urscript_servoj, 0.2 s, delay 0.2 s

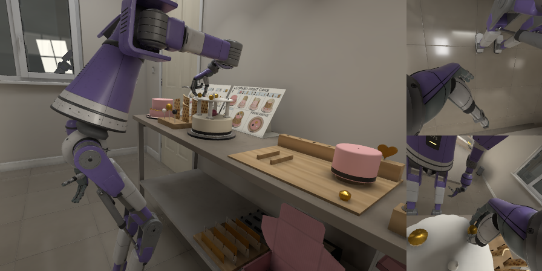R joints 106 5 -82 68 118 -87 -80, 434 102 1015, 0 0 -100, -79 61 0, 23, tips 15 28 124, 24 65 125, 6 66 125, -10 40 66. L joints -20 19 -5 51 67 -42 -14, -192 225 534, -69 -60 -40, -40 -14 90, 96, tips 15 12 123, 21 -106 124, 4 -106 125, -13 -107 122. Torso joints 460. Base. Camera -232 -890 1079, 56 79 -24, 82 -57 6
servoj([1.8460, 0.0874, -1.4371, 1.1857, 2.0529, -1.5244, -1.3882]) # right
rq_move(194) # right
set_thumb([0.015, 0.028, 0.124]) # right
set_index([0.024, 0.065, 0.125]) # right
set_middle([0.006, 0.066, 0.125]) # right
set_ring([-0.010, 0.040, 0.066]) # right
servoj([-0.3509, 0.3240, -0.0801, 0.8872, 1.1628, -0.7327, -0.2417]) # left
rq_move(0) # left
set_thumb([0.015, 0.012, 0.123]) # left
set_index([0.021, -0.106, 0.124]) # left
set_middle([0.004, -0.106, 0.125]) # left
set_ring([-0.013, -0.107, 0.122]) # left
set_torso([0.460])
set_base([0.000, 0.000, 0.0000])

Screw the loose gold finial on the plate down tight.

servoj([1.8492, 0.1205, -1.4440, 1.2351, 2.0495, -1.4641, -1.3078]) # right
rq_move(253) # right
set_thumb([0.019, 0.063, 0.109]) # right
set_index([0.021, 0.047, 0.119]) # right
set_middle([0.005, 0.048, 0.118]) # right
set_ring([-0.010, 0.040, 0.063]) # right
servoj([-0.3522, 0.3241, -0.0801, 0.8897, 1.1622, -0.7323, -0.2405]) # left
